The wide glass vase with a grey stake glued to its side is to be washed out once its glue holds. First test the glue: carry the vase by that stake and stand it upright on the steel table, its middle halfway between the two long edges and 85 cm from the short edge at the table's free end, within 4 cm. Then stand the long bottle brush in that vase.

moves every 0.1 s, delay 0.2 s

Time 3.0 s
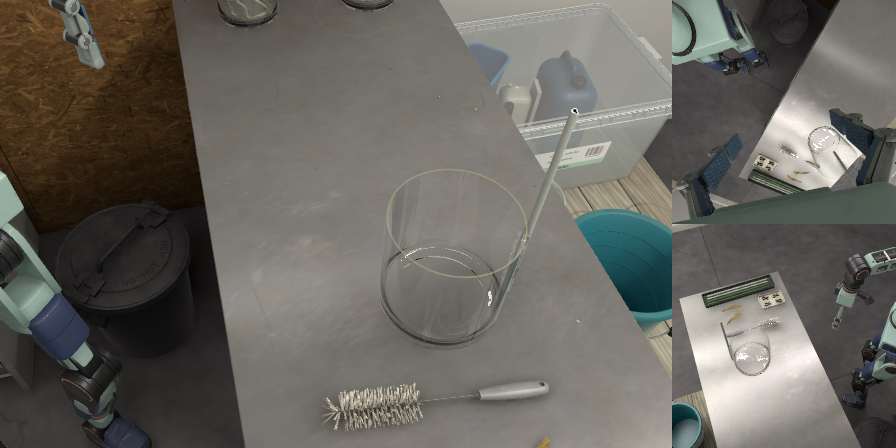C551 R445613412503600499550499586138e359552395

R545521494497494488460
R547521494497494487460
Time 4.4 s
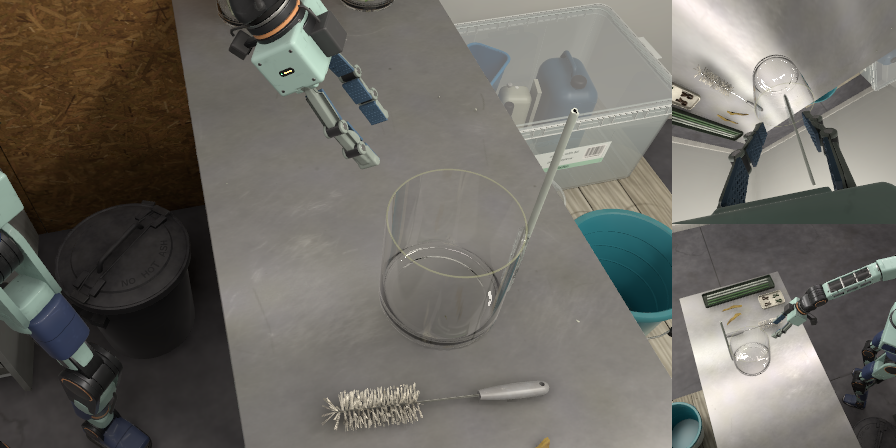C551 R513645403559581496516493598065e390564397

R547521494498493486500
R546520495498493487500
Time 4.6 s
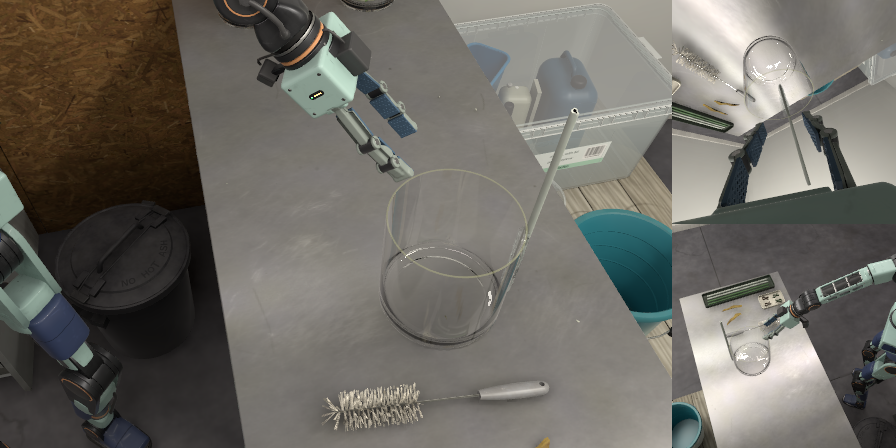C551 R523649402566575497510495599065e397568397

R546521493497494487500
R544520494497494487500
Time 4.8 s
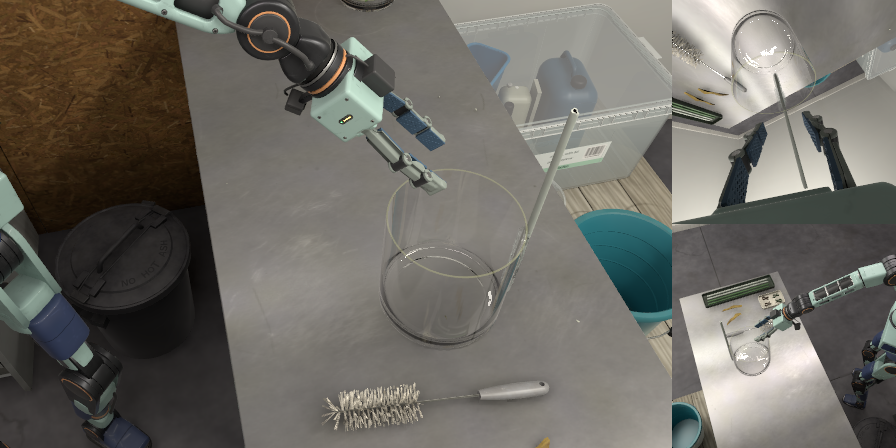C551 R533654401573568500505496600065e404574395

R535516496498495490500
R525511496499496492500
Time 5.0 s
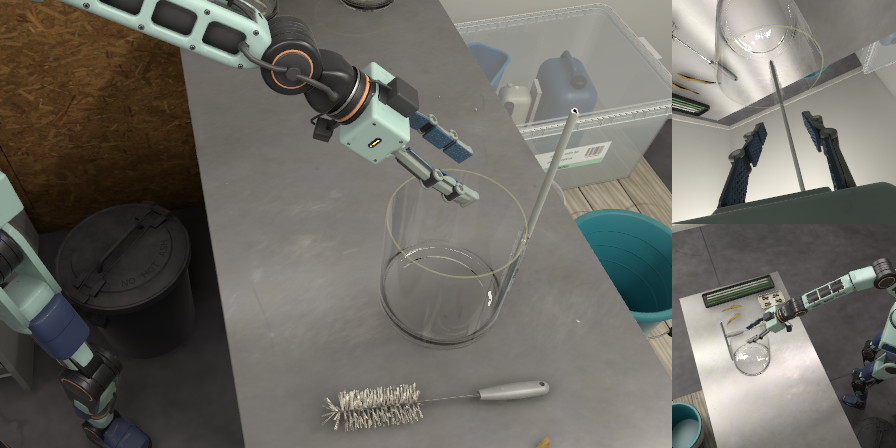C551 R543659399578562501500498600065e410581393

R512505499
hold
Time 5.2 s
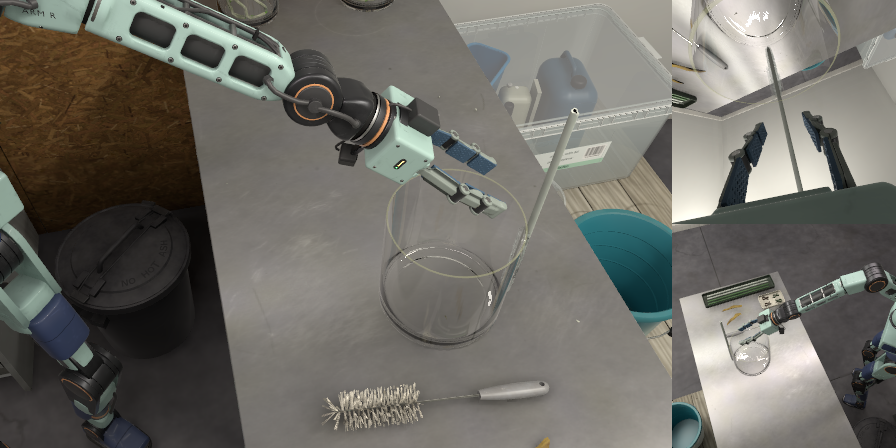C551 R550662399582557503496499600065e414586391

hold
R500500500
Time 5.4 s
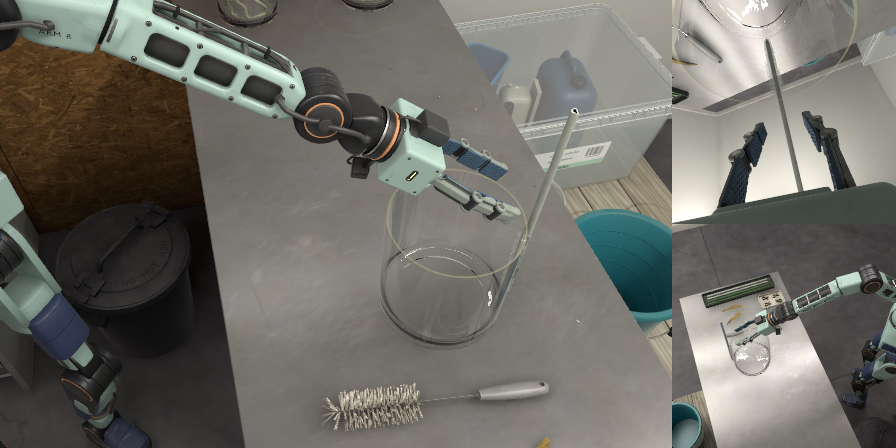C551 R552663398584555504495500600065e415586391

R502501500
R509504500
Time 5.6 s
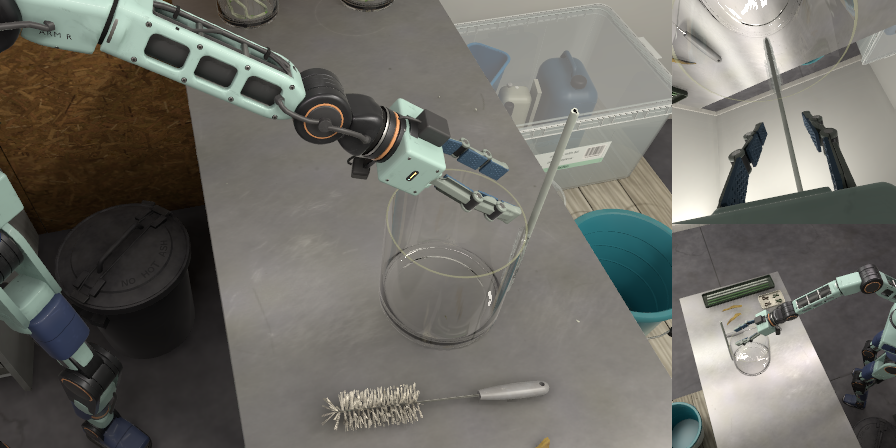C551 R552663398584555504495500600065e415586391

R517507501
R526511501
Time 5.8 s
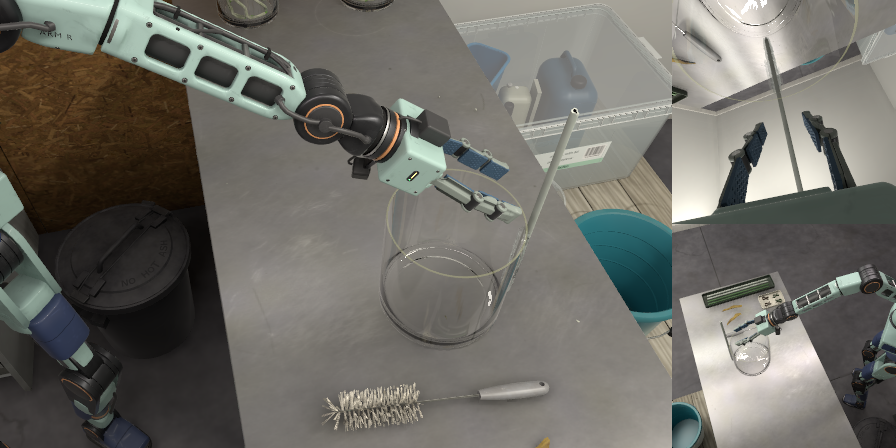C551 R553663398584555504495500600065e416588391

R531513502500500500472
R533514501
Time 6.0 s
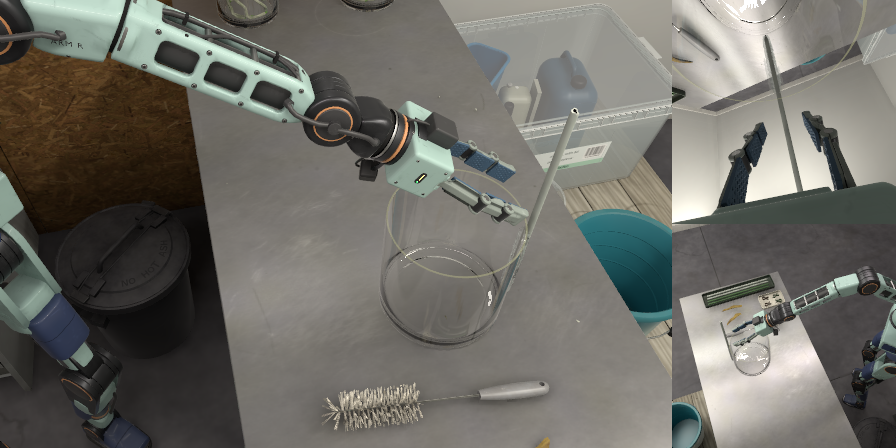C551 R557665399584555504495500600065e420594390

R532513501
R527511500500500499500
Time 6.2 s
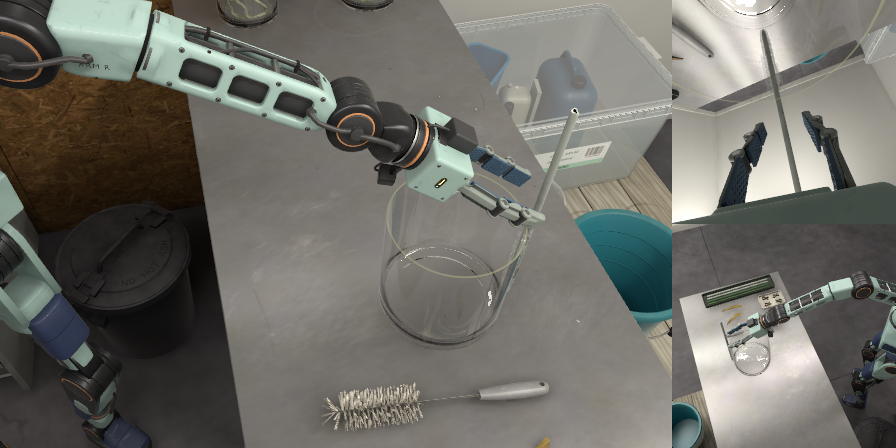C551 R564668399583555504495500600058e425603390

R521509500
R511504500
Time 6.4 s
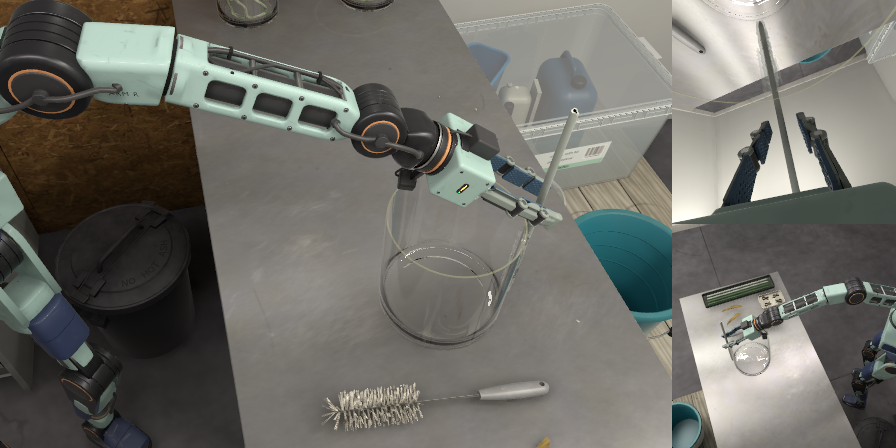C551 R571671399583555504495500600036e429613390

hold
hold
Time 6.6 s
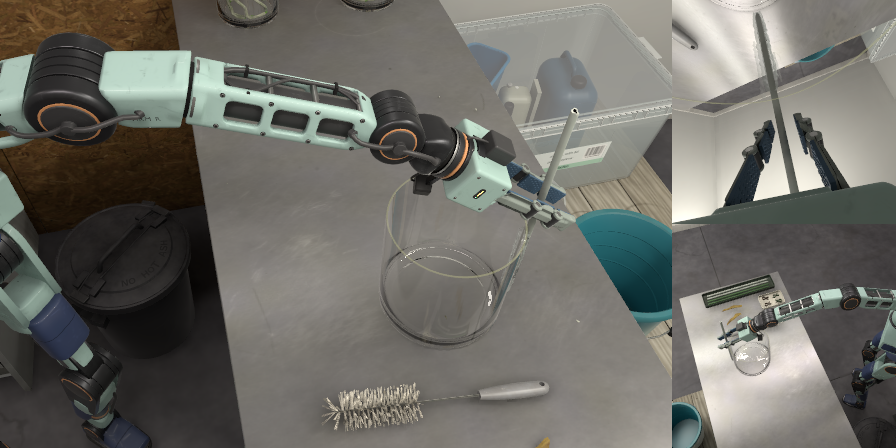C551 R575672399583555504495500600037e430619390

R500500500500500500464
hold
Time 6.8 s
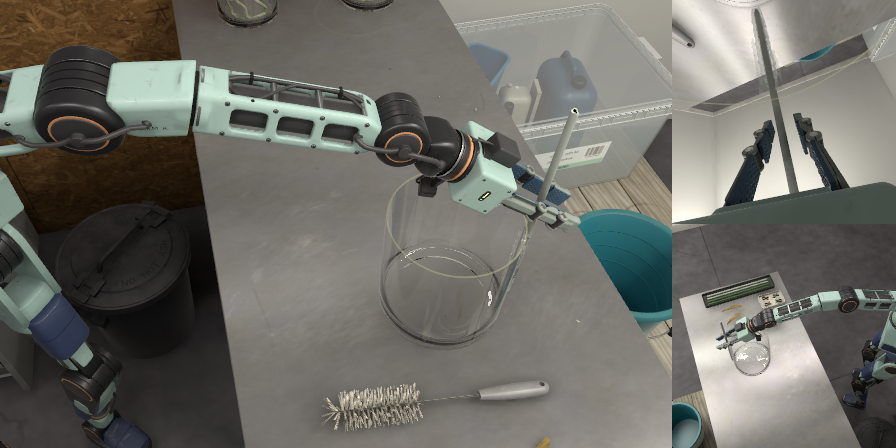C551 R575672399584555504495500600037e430619390

R500500500
hold
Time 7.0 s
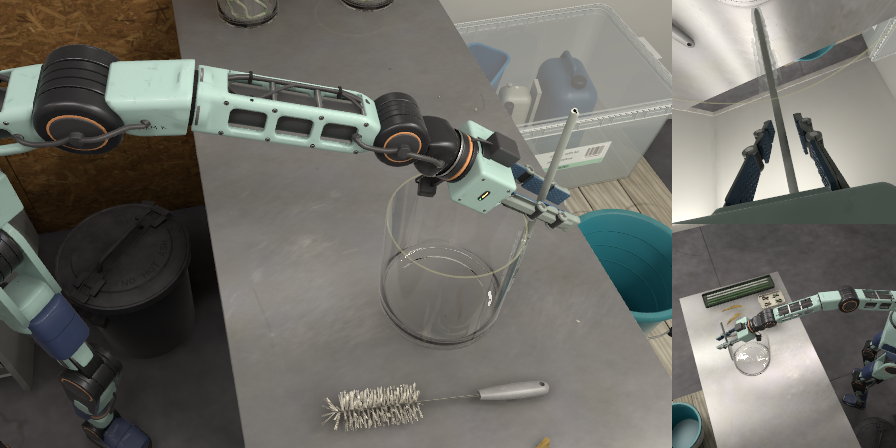C551 R575672399583555504495500600031e430620390

hold
hold
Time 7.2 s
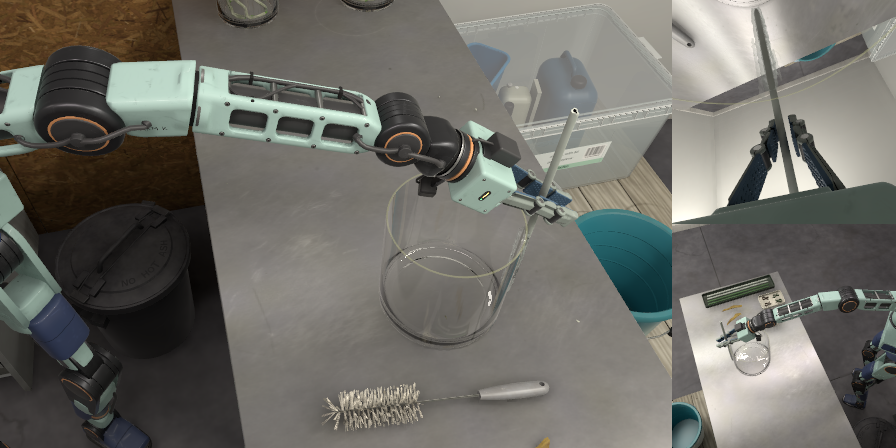C551 R575672399583555504495500600008e430619390

hold
hold
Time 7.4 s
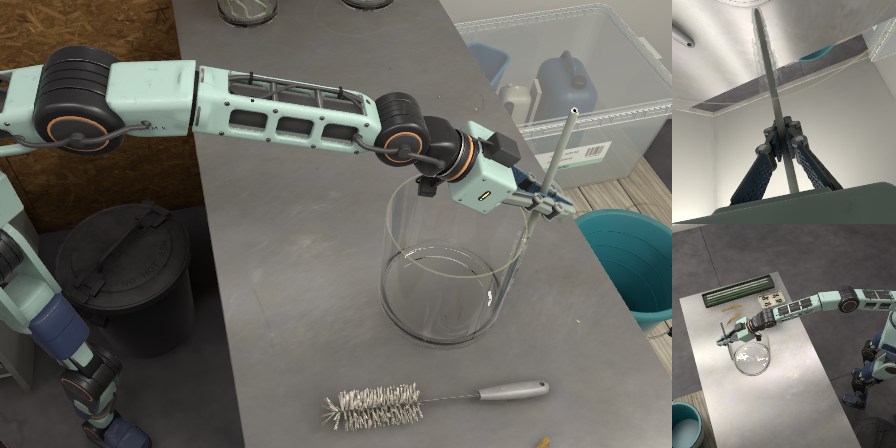C551 R575672399583555505495500600005e430619390

hold
hold
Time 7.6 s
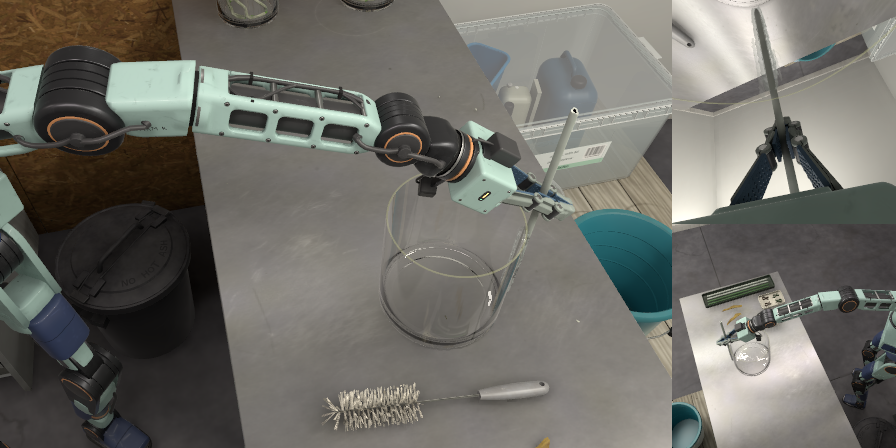C551 R575672399583555505495500600005e430619390

R495497501500500502500
R489494501499500505500
R484490501499500508500
R483486501499500509500
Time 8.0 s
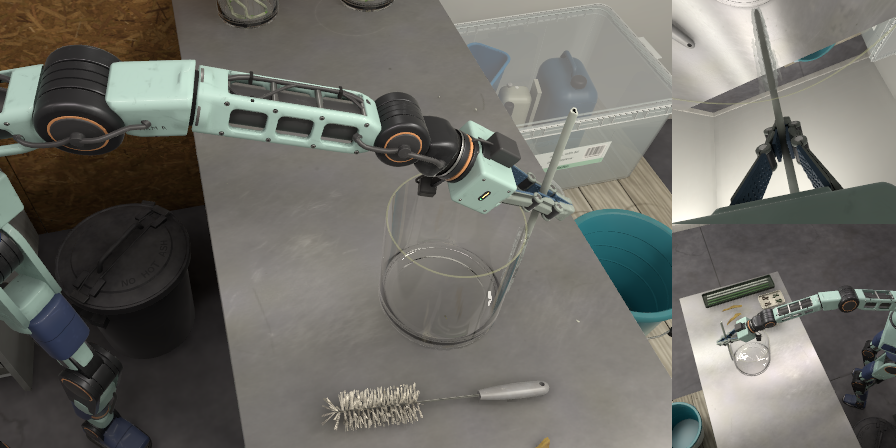C551 R574672399582556505495499600005e430617390

R484483501499500508500
R484484501499500508500
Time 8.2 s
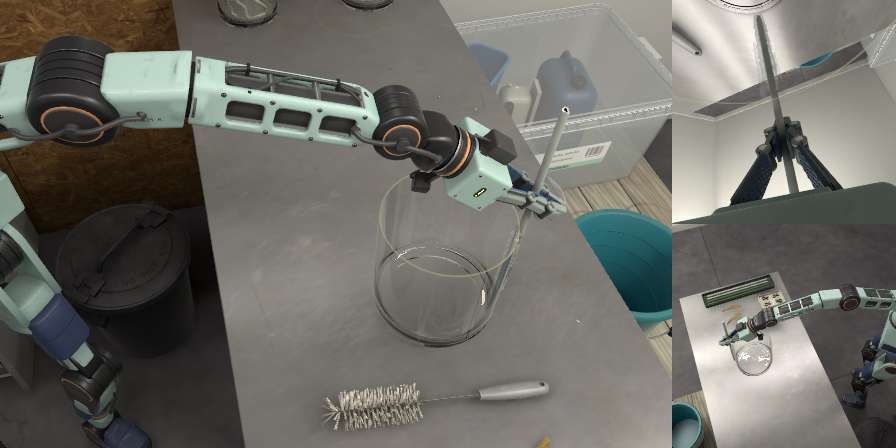C551 R571672400579561504495500600005e429614390

R483481501499500509500
R483481501500500509500
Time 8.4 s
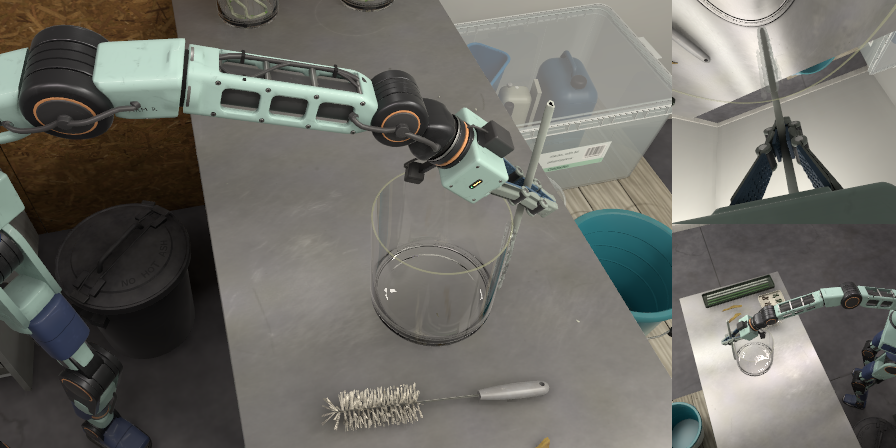C551 R568670400575566504495500600005e428611390

R483480501500500508500
R483480500500500508500
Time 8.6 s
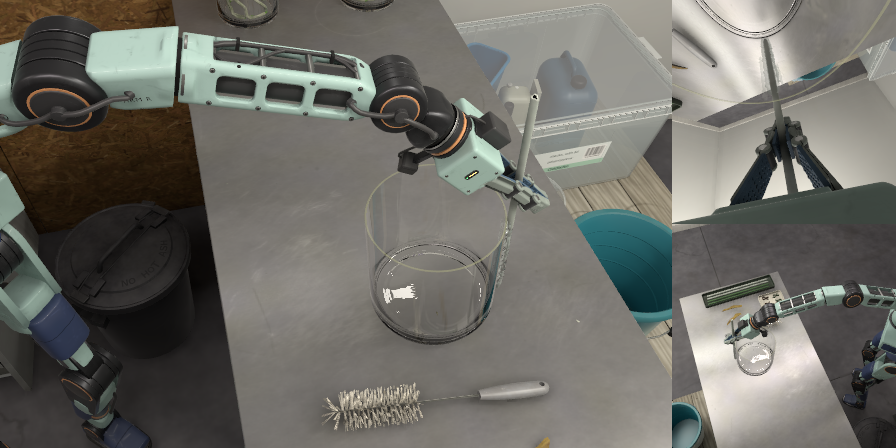C551 R564668400571570503495500600005e427609390

R484477502500500507500
R481471502
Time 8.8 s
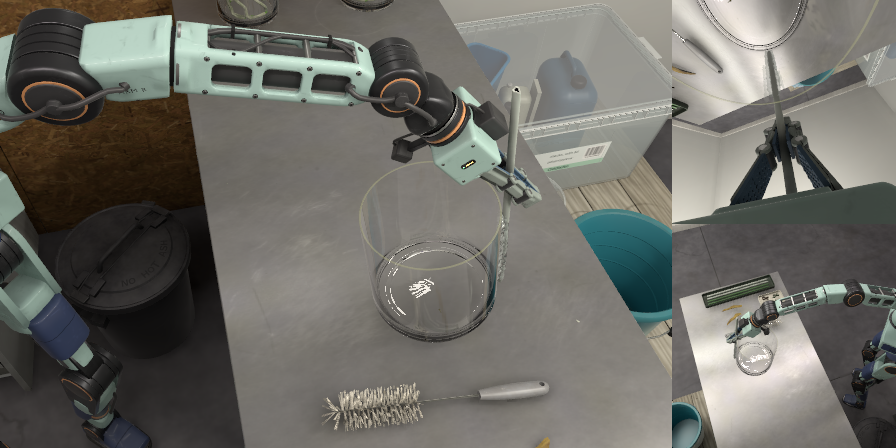C551 R562666400569573504495500600005e426605390

R481467504500500507500
R483469505500500506500
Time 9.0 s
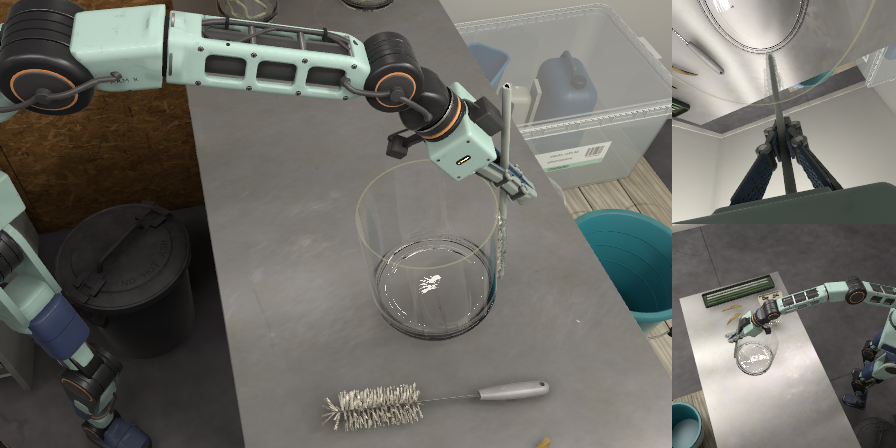C551 R559664401567574504495500600005e424602390

R488479504
hold
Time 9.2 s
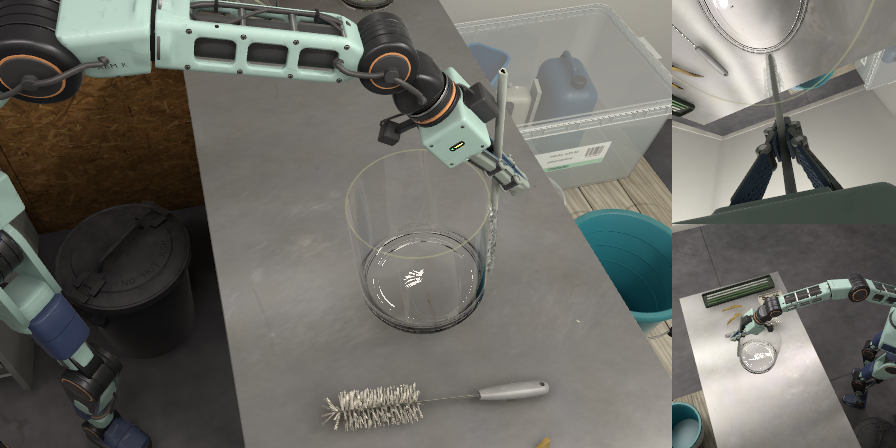C551 R556659402566575504494500600005e422597390

hold
hold
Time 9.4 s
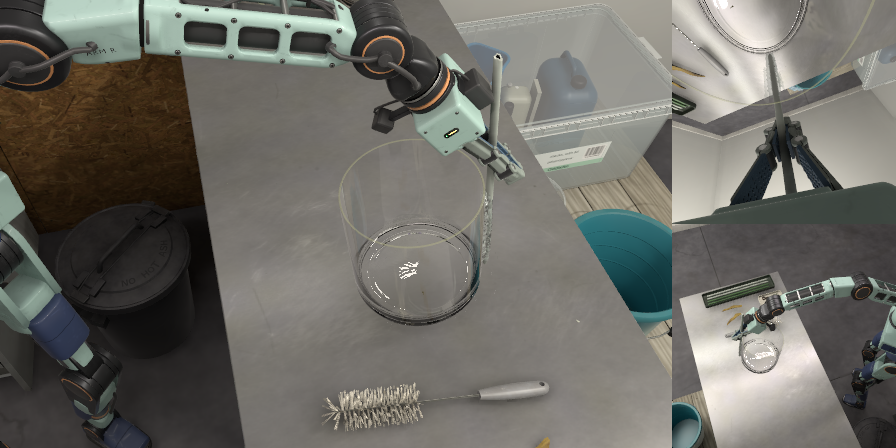C551 R555656402566575504495500600005e421596390

R494492499500500508500
hold
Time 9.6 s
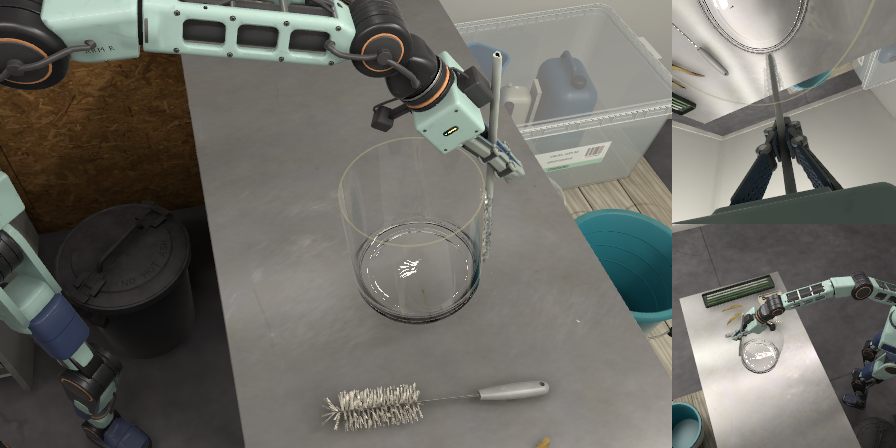C551 R556656402567574504494500600005e421596390

R493493500500500508500
hold
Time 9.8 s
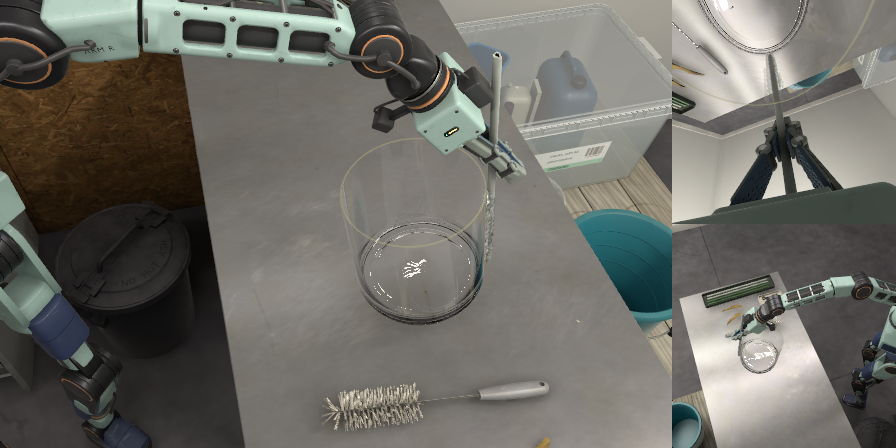C551 R556656402565576504494500600005e423599391

hold
R492492499500501508500
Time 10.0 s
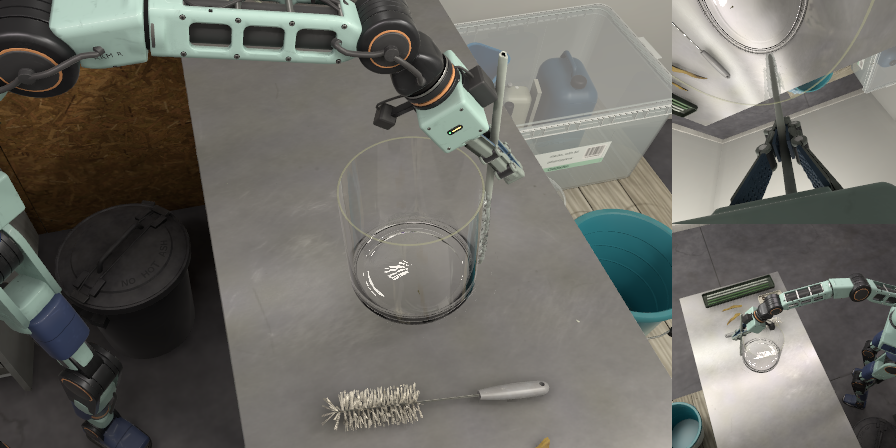C551 R556657402564576504494500600005e423598391

hold
hold
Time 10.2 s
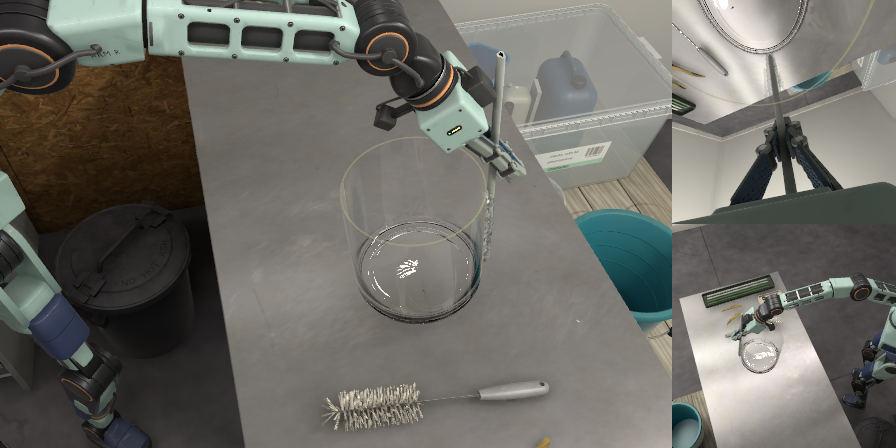C551 R555657402564577504495500600005e423600391

hold
R492493498500500507500
